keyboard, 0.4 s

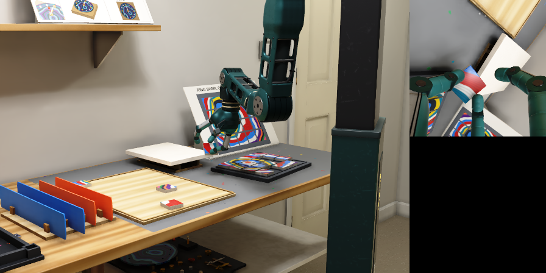R 12 365 1745, -48 76 44, -52 -65 55, 46, tips 0 -31 153, 32 18 153, -23 13 153. Base. Camera 479, 0 19 98, 100 0 0

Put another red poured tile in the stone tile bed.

> d60 w51 k6 e35 j9 x15
